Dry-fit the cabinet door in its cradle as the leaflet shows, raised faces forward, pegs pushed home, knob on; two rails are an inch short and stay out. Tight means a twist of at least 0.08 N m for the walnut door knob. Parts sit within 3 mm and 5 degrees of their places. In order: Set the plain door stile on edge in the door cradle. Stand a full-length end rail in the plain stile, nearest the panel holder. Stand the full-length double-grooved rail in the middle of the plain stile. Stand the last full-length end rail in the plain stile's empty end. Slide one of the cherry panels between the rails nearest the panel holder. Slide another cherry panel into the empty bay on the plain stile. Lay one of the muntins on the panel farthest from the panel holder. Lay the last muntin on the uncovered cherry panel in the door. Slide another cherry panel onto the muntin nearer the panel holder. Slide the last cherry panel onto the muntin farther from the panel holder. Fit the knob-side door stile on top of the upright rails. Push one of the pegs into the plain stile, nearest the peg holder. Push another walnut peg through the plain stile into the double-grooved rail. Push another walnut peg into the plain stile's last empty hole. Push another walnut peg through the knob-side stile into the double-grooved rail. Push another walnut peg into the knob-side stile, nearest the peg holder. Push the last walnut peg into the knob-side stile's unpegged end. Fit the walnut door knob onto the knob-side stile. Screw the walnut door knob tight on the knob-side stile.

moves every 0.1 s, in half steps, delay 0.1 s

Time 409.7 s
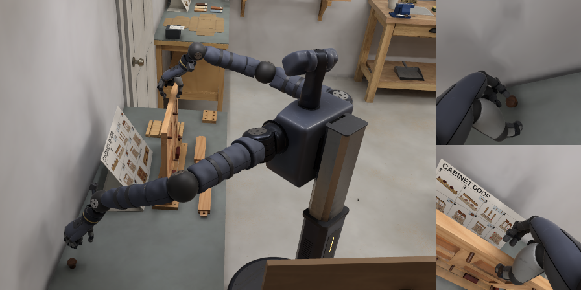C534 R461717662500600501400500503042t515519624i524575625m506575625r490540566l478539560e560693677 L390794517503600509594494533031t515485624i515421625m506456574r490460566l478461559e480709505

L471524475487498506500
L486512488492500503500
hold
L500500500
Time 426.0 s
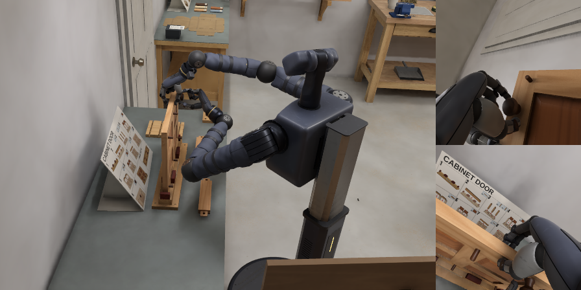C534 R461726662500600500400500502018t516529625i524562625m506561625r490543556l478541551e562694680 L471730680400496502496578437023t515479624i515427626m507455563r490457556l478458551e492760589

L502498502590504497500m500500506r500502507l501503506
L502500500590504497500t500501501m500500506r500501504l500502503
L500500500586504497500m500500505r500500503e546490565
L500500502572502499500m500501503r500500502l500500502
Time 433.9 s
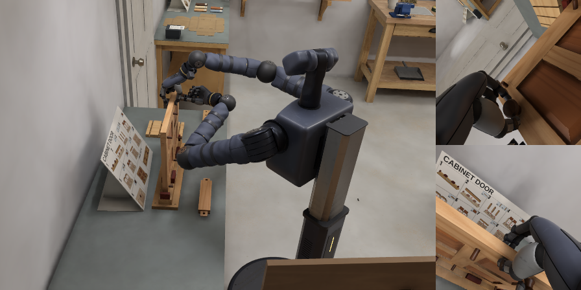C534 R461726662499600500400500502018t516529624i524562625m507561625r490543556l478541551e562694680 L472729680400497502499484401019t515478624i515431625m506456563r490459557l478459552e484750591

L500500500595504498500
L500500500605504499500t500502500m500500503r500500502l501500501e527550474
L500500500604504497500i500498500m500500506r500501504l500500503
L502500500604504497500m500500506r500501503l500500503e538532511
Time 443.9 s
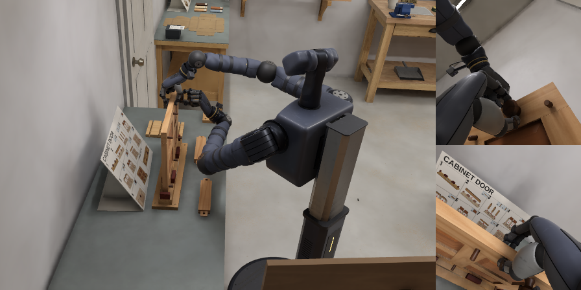C534 R461726662500600499400500502018t515529624i524561625m506561625r490543556l478541551e562694680 L472729680400496503495600492017t515475625i515432626m506456574r490460566l479461560e499762596

L502500500396496503500t500490497i502510497m500500497r500500497l500500498e450494440
L502500500394496505500t500488497i502513496l501500497
L502500502394496505500m500500497r500500497e458476471
L500500500396496503500m500500497r500500497l501499497
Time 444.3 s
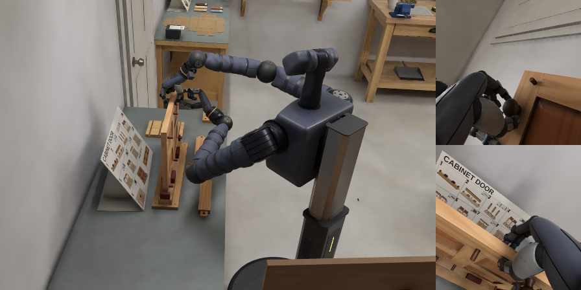C534 R461726662500600500400500502018t515528624i524561625m505561625r490543556l478541551e562694680 L472729680400496502496563423015t515474624i515433625m506456571r490460563l479461557e489759586

L502500500396496503500m500500497r500500497
L502500500396496503500m500500497r500500497l500500498e472448530
L502500500398496503500m500500497r500500497l500500498
L502500500412496503500
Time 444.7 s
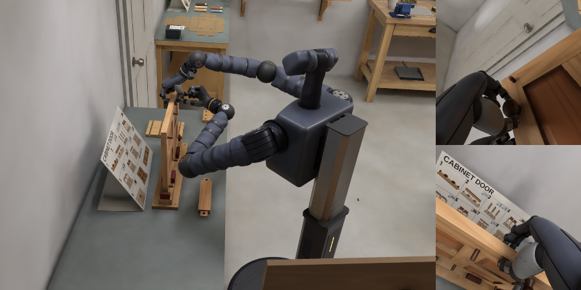C534 R461726662500600500400500502018t515528624i524561625m505561625r490543556l478541551e562694680 L472729680400495502498490401015t515474624i515433625m506456568r491460560l479460554e483749591

L502500500434498502500m500500497r500499498l500499498
L502500502462498501500
hold
L502500500i501510498m500499498r499499499l500499499
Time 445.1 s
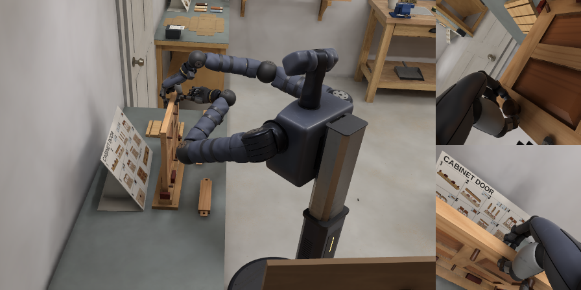C534 R461726662500600500400500502018t515528624i524561625m505561625r490543556l478541551e562694680 L472729680400494503501450414015t515474624i515434625m506456565r491459558l479460552e483744596

hold
Lt500492498i501508498
Lt500497499i501503499m500501501r501500500
L502500502506500499500t500501500i500499500r501501501l500501501
L502500502524500499500t500502500i500498500
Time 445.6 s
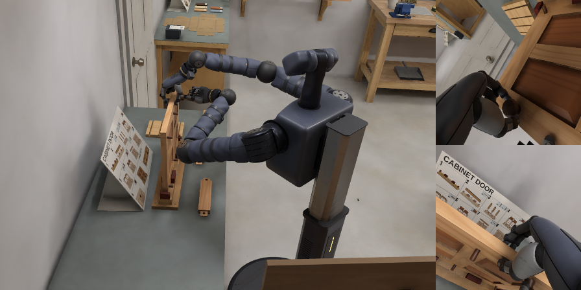C534 R461726662500600500400500502018t515528624i524561625m505561625r490543556l478541551e562694680 L472729680400495503500451413016t515475624i515432625m506456564r491459557l478459552e483744596

L500500500544502498500t500503500i500497500
L500500498568504497500t500503500i500497500
L500500498586504497500t500503500
L500500500596506498500i500498500m500500503r500500502l500500502e517550460
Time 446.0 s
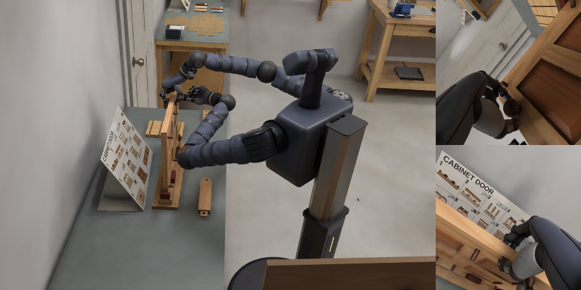C534 R461726662499600500400499502018t515528624i524561625m505561625r490543556l478541551e562694680 L472729680400496502498488401021t515478624i515429625m506456564r491460558l478460552e485753589

L500500500598506498500i500498500m500500506
L500502500596506498500m500501507r499500504l501501505e530540486
L500500502596504498500m500500506r499501504
L502500502597504500500i500499500m500500504l501501504e537522522
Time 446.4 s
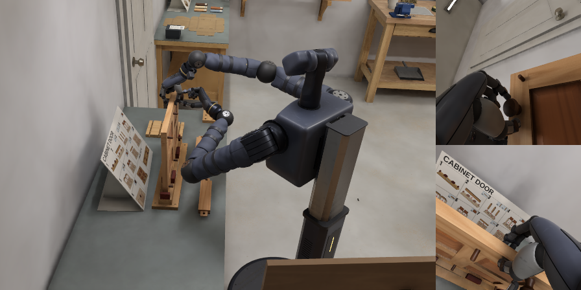C534 R461726662500600500400500502018t515528624i524561625m505561625r490543556l478541551e562694680 L472729680400496503495557418023t515480624i515427625m506457571r490460561l479460556e491761586

L502500500597506500500r500500502l500500502
L502500500596506498500m500500502r500500502l500500502
L502500502596504498500
L500500502596504498500r500500502
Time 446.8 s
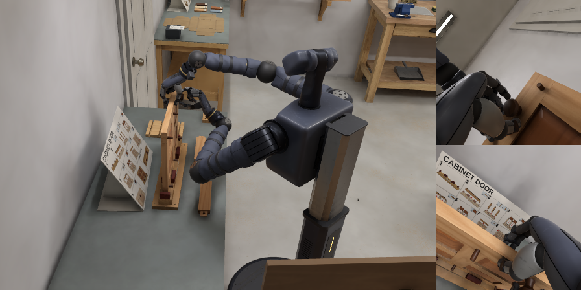C534 R461726662500600500400500502018t515528624i524561625m505561625r490543556l478541551e562694680 L472729680400495504494597478024t515480624i515426625m506457574r490461564l479461559e501763596

L500500502594504496500r500499501e548474577
L502500500580504496500e529460569
L502498500560502498500e513456555
L500498498534500498500
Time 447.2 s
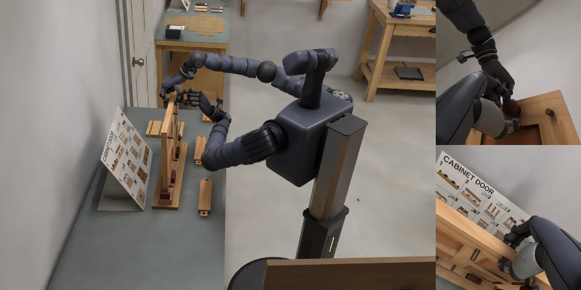C534 R461726662500600500400500502018t515528624i524561625m505561625r490543556l478541551e562694680 L472729680400494503496591541024t515480624i515426625m506457574r490460566l479461560e508756610

L500498500512500498500
L500500500
hold
Lt500496500i500504500
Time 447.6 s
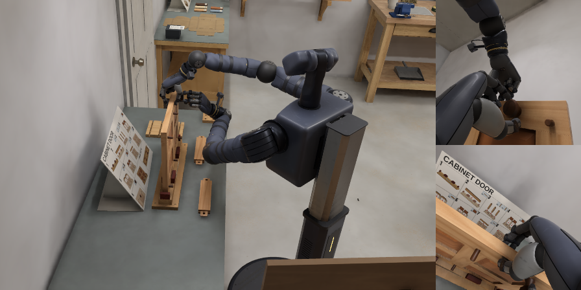C534 R461726662500600500400500502018t515528624i524561625m505561625r490543556l478541551e562694680 L472729680400494503496586550024t515480624i515426625m506457574r490460566l479461560e508755612

Li500505500e492494501
L500502500494500499500t500496500
L500500500480500501500t500496500i500505500
Rt499511497i499495498m501496499 L500500500460498501500i500505500e486522468
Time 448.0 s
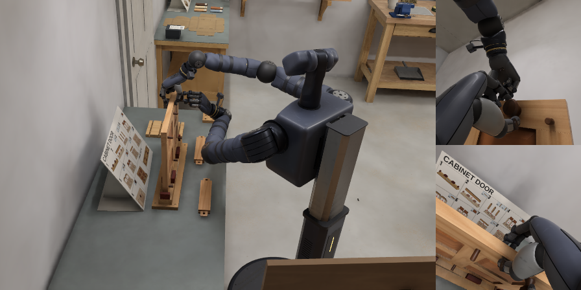C534 R461726662499600500400499502018t515528624i524561625m505561625r490543556l478541551e562694680 L472729680400494503496590544018t515476624i515430625m506457574r490460566l479461560e506755610

L500500500438496502500t501500500i500501500
L500500500420494504500t500496499i500505499m500500499r500500499l500500499e460526437
L500500500412494505500t500491498i501509498m500500497r500500497l500500497
L500500500412494505500t500489497i502511497l501500497
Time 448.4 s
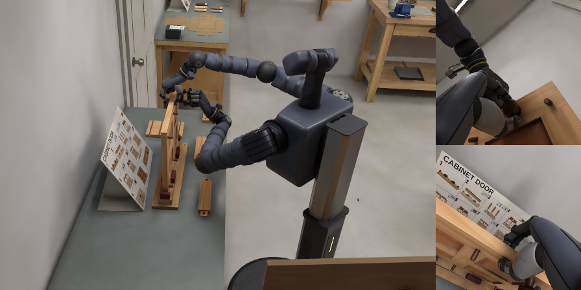C534 R461726662500600500400500502018t515529624i524561625m507561625r490543556l478541551e562694680 L472729680400495502494599489016t516475624i515432626m507457573r490460565l479461559e499760598

L500502500410496503500m500500497r500500497
L502500500410496503500t500488498i502512497m500500497r500500497l501499498e456490451
L502500498412494505500t500489498m500500497l501500498
L500500500412494505500m500500497r500500497l500500498e465478476
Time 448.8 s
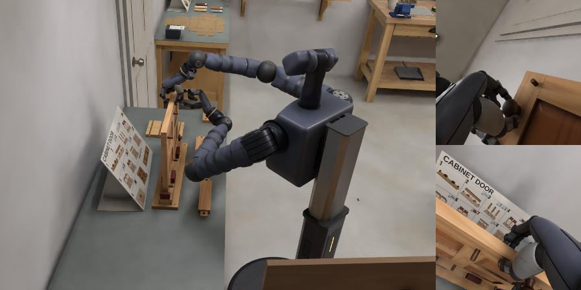C534 R461726662500600500400500502018t515529624i524561625m507561625r490543556l478541551e562694680 L472729680400494502494570429015t516474624i516432625m507457569r490460561l479460555e490759587

L500500500410494503500i501512497m500500497l500500498
L502500500412494503500m500500497r500499497l500500498
L502498500426496503500e479464513
L502498500444496501500m500500497l500499498
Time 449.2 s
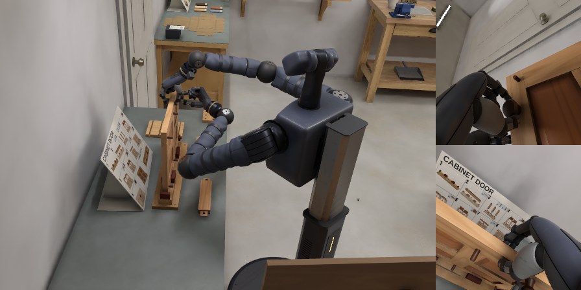C534 R461726662500600500400500502018t515528624i524561625m507561625r490543556l478541551e562694680 L472729680400493502497514401015t516475624i515433625m507457566r490459558l479460553e484752587

L502500500468498500500
Lm500499498r499499499
hold
Rt501512498m499495498 Lt499488497m500499499l500499499
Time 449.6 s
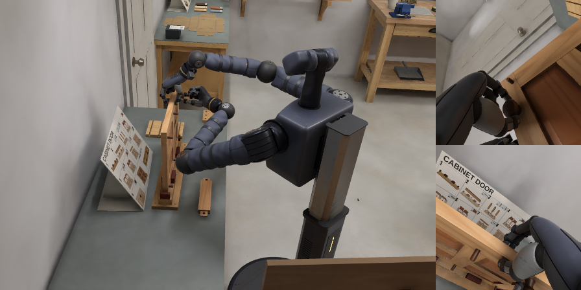C534 R461726662500600500400500502018t515528625i524561625m506561625r490543556l478541551e562694680 L472729680400493502497500400016t516475624i515433625m507455563r490458557l478459551e483750588

Lt499491498i501508498r500499499
Lt500497499i501503499r501500500
L500498500504500499500t500501500i500499500m500501501l500501501
L500498500522500499500t500502500i500498500r500501501
L500500500544502498500t500503500i500497500
L500502500568504497500t500504500i500496500e518532486
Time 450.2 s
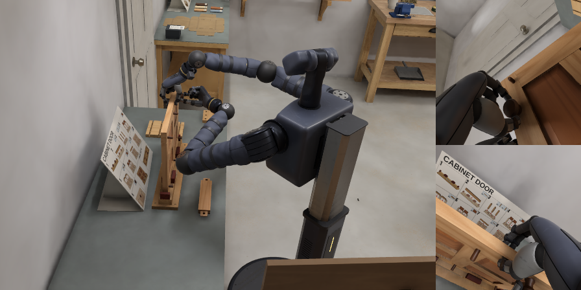C534 R461726662500600500400500502018t515529625i524561625m506561625r490543556l478541551e562694680 L472729680400494502497512401018t516477624i515431625m507456563r490459557l478459552e484753587

L500500500588506497500
L502500500596506498500m500500505r500501504l501501503e533534504
L502502500598506498500i500499500m500500506
L500502502599506500500t499500500m500501507
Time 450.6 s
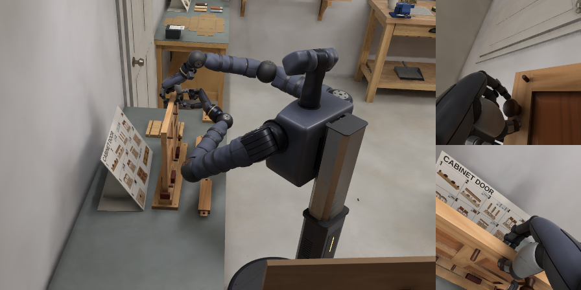C534 R461726662500600500400500502018t515529625i524561625m506561625r490543556l478541551e562694680 L472729680400495502495571429023t516480624i515427625m507457566r490460559l478460554e491760588

L500500502599506500500m500500506r500500502l500500502e543508551
L502500502596508498500r500500502
L502498500594508496500r500500502l500500502
L502498500582506498500r500500502
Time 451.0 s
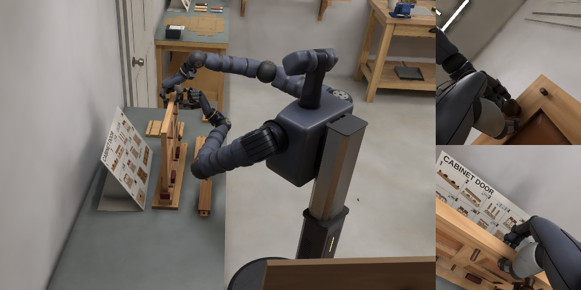C534 R461726662500600500400500502018t515529625i524561625m506561625r490543556l478541551e562694680 L472730680400494503493600496024t515480624i515427625m507457573r490460562l478461556e502761600

L502498500562502498500r500500502l500500502
L500500500534502498500m499500501r500500502
L500500500512500498500r500500502l500500502
Lm500500501l501500501
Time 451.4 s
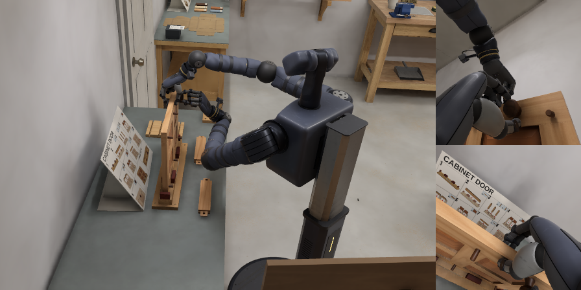C534 R461726662500600500400500502018t515529625i524562625m506561625r490543556l478541551e562694680 L472729680400493503494594534024t515480624i515427625m506457574r490460565l478461558e507759607

Ll501500501
Lt500495500i500503500
Li500504500
L498500502494500501500t500495500i500504500
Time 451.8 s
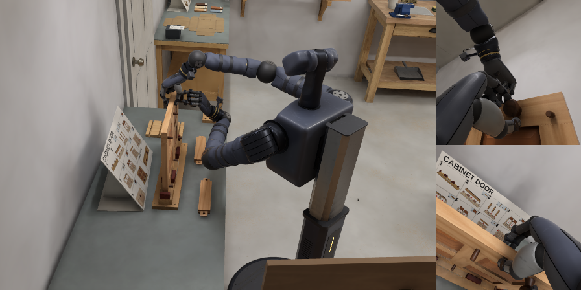C534 R461726662500600500400500502018t515529625i524562625m506561625r490543556l478541551e562694680 L472729680400493503494594535019t515477625i515429625m506457574r490460566l479461559e507759608

L498500502478500501500t500495500i500504500
L500500500458498501500t500501500i500504500
L500500498432494503500t500501500i500502500e455510447
L500500498412494503500t500495499i500503499m500500499
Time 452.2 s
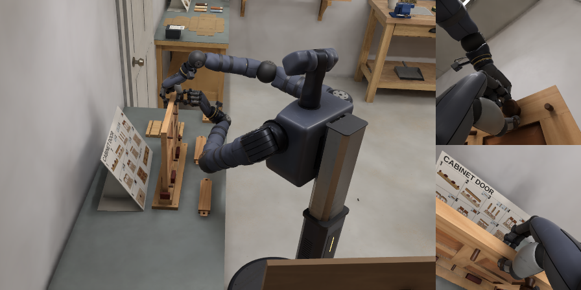C534 R461726662500600500400500502018t515529625i524562625m506561625r490543556l478541551e562694680 L472729680400494502494600503018t515477625i515431626m507457574r490460566l479461559e502761601

L500502500406494504500t501490498i501507498m500500497r500500498l500500498
L500502500404494504500t501487497i501511497r500500497e452496442
L502500500402494504500m500500497l501500497
L502500500402494504500m500500497r500500497
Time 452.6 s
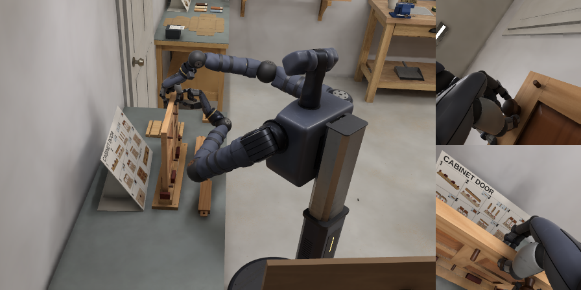C534 R461726662500600500400500502018t515529625i524561625m506561625r490543556l478541551e562694680 L472729680400494502494576435015t515474624i515432625m507457571r490460563l479461557e491760588

L500500500404494504500m500500497r500500497l501500498e466474484
L500500500404494504500m500500497r500500497l500500498
L500500500404494504500m500500497r500500497l500500498e472456518
L502498502405494502500
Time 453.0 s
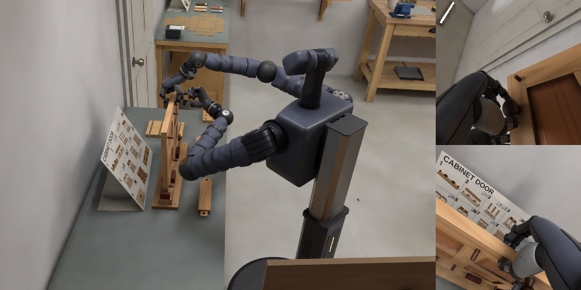C534 R461726662500600500400500502018t515529625i524561625m506561625r490543556l478541551e562694680 L472729680400493502497513401015t516474624i515432625m507457568r491460560l479461555e484753587

L502500502418494502500t499489497m500500497r500499497l500499498
L502500502438496502500
L502500500466498500500
L502500500488498500500m500499498r499499499l500499498
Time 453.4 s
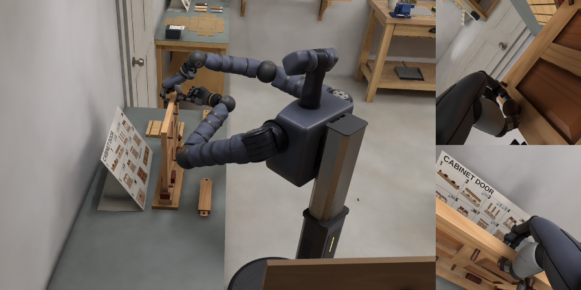C534 R461726662500600500400500502018t515528625i524561625m506561625r490543556l478541551e562694680 L472729680400492503500467406015t516474624i515433625m507456565r491459558l479460553e482746593

Rt500512496i500496499
hold
Lt499491498i502507499r500499499
Lt500497500i501502500r501500500
L502500502508500499500t500501500i500499500m500500501l500500501
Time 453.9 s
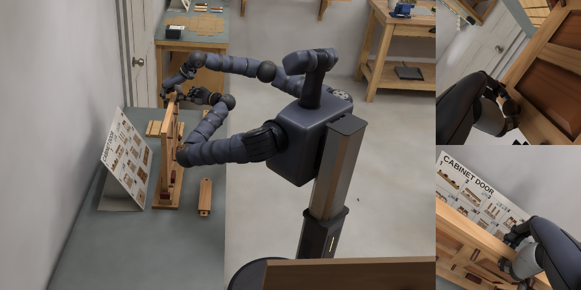C534 R461726662500600500400500502018t515528624i524561625m506561625r490543556l478541551e562694680 L472729680400493503500465406015t516474624i515432625m507455563r490458556l478459551e483746593

L502500502524500499500t500502500i499498500r500501501
L500500500544502498500t500503500i499497500
L498500500568504497500t500503500i499497500
L498500498586506497500i500498500e514544464
